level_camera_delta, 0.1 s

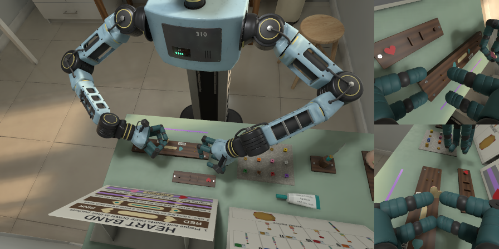R -153 780 378, 85 51 -13, -5 -16 -99, 6, tips 19 -11 109, 19 11 109, -19 7 109, -19 -7 109. L -19 783 322, -66 74 12, -61 -62 50, 23, tips 19 20 110, 19 -19 109, -19 -19 109, -19 19 109. Base. Camera 862, -9 86 50, 99 10 0

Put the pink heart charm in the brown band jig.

R484506502494491528498t500500499i500499500m500499499r500501499 L516517472482516460500t500500500i500500500m500501500r500500500 B500500500
